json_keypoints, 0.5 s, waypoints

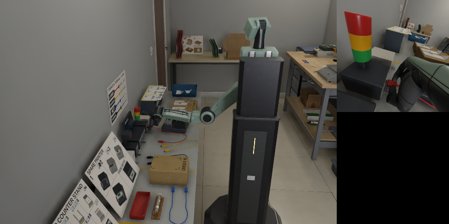R 223 728 30, 5 38 -92, 100 -6 3, 4, tips 22 39 128, 24 71 131, 8 54 76, -14 52 68. Base. Camera -1764 241 1059, 90 15 -40, 16 -99 -3
{"arm": {"points": [216.7, 681.7, 140.9, 211.1, 728.3, 29.7, 235.0, 726.9, 30.6], "thumb": [21.8, 39.3, 128.2], "index": [24.0, 71.0, 130.9], "middle": [8.0, 53.6, 75.6], "ring": [-13.7, 51.5, 67.6]}, "base": [0.0, 0.0, 0.000]}

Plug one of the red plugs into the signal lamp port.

{"arm": {"points": [215.3, 692.2, 142.4, 211.6, 738.6, 31.3, 231.6, 737.5, 32.0], "thumb": [25.7, 58.3, 119.1], "index": [29.0, 50.1, 116.9], "middle": [8.0, 53.6, 75.5], "ring": [-13.7, 51.6, 67.6]}, "base": [-0.1, 0.0, 0.000]}
